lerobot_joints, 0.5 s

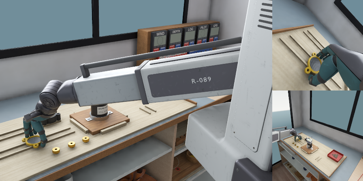R joints -53 74 174 -19 -40 31, 514 575 26, 1 -1 -100, 84 54 0, 69, tips 15 5 122, 21 89 123, 4 90 123, -12 91 120, -28 90 104. Torso joints 710. Base. Camera -399 533 572, 87 -31 -38, -32 -95 3
{"j1.pos": -53.0, "j2.pos": 73.8, "j3.pos": 174.2, "j4.pos": -19.3, "j5.pos": -40.1, "j6.pos": 31.1, "grip.pos": 74, "thumb_x.pos": 14.8, "thumb_y.pos": 5.4, "thumb_z.pos": 121.8, "index_x.pos": 21.3, "index_y.pos": 89.4, "index_z.pos": 122.7, "middle_x.pos": 3.6, "middle_y.pos": 89.9, "middle_z.pos": 122.7, "ring_x.pos": -12.4, "ring_y.pos": 90.5, "ring_z.pos": 119.8, "little_x.pos": -27.9, "little_y.pos": 90.1, "little_z.pos": 103.9, "t1.pos": 709.7, "forward.pos": 0.0, "left.pos": 0.0, "turn_left.pos": 0.0}

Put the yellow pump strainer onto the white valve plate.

{"j1.pos": -52.9, "j2.pos": 73.8, "j3.pos": 173.9, "j4.pos": -18.9, "j5.pos": -39.9, "j6.pos": 30.6, "grip.pos": 55, "thumb_x.pos": 14.8, "thumb_y.pos": 10.4, "thumb_z.pos": 121.9, "index_x.pos": 21.3, "index_y.pos": 81.2, "index_z.pos": 122.7, "middle_x.pos": 3.7, "middle_y.pos": 76.8, "middle_z.pos": 122.8, "ring_x.pos": -12.3, "ring_y.pos": 80.0, "ring_z.pos": 119.8, "little_x.pos": -28.0, "little_y.pos": 81.6, "little_z.pos": 106.8, "t1.pos": 709.7, "forward.pos": 0.0, "left.pos": -0.2, "turn_left.pos": 0.0}
